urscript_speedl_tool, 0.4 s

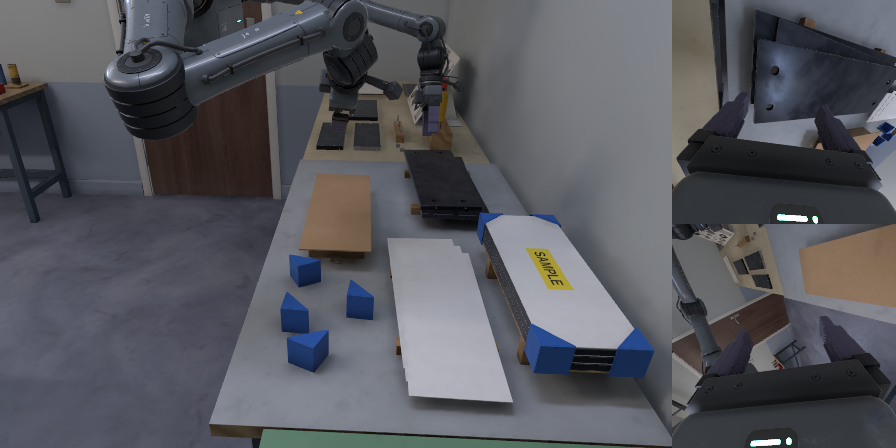R 12 245 1000, -5 56 83, -11 82 -56, 94. L 279 431 1422, 0 93 -38, -2 -38 -93, 94. Base. Camera 554, 0 46 89, 100 0 0

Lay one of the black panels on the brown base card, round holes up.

speedl(in_tool([0.139, -0.011, 0.176, -0.14, -0.20, 0.00]), a=5) # right
rq_move(0) # right
speedl(in_tool([0.002, -0.002, 0.000, 0.00, 0.00, 0.00]), a=5) # left
rq_move(0) # left
set_base([0.000, 0.000, 0.000])
